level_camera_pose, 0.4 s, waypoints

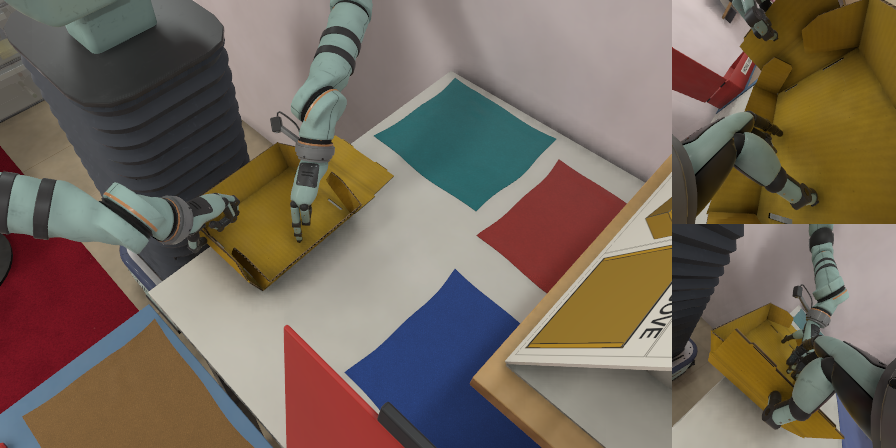R -195 694 481, 7 99 8, 69 -11 72, 27, tips 13 13 90, 13 67 91, 5 37 63. L -65 768 567, 0 100 -1, 17 1 98, 57, tips 14 9 102, 13 -85 105, 5 -37 63. Base. Camera 780, -1 81 58, 100 1 0
R451673370507599508569489572027t500500500i500500500m500500500 L484692392500600499517501598057t500500500i500500500m500500500 B500500500

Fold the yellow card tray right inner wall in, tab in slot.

R456673375501600502569497572027t501499500 L484694392500600500517500599042t502498500i501512503m500500501 B499500500
